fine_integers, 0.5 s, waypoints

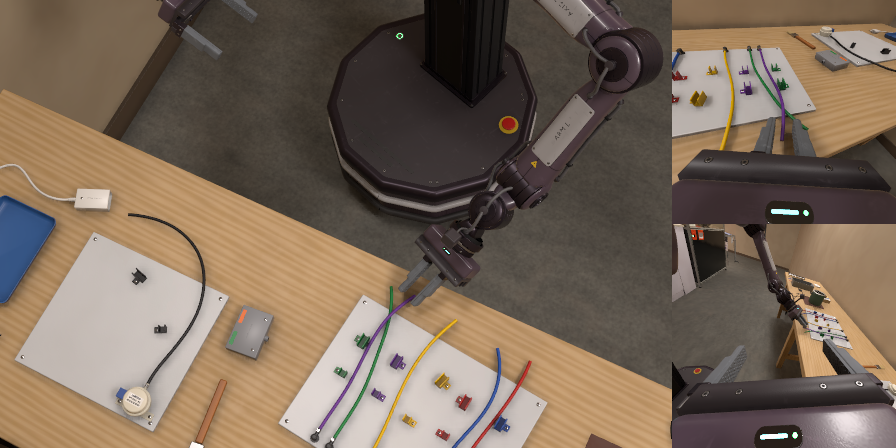R 459 -39 1075, -17 93 -32, 89 28 36, 110. L 531 460 835, 87 -9 -49, -11 -99 0, 24. Base. Camera 968 934 2743, -21 -32 -92, -71 70 -8
45891,-3945,107455,-10078,-18334,-11617,11000,53116,46029,83519,26622,-1473,15598,2371,0,0,0

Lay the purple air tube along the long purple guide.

45894,-3939,107461,-10084,-18324,-11601,11000,53820,46003,81977,26625,-1457,15609,2371,-4,-4,0
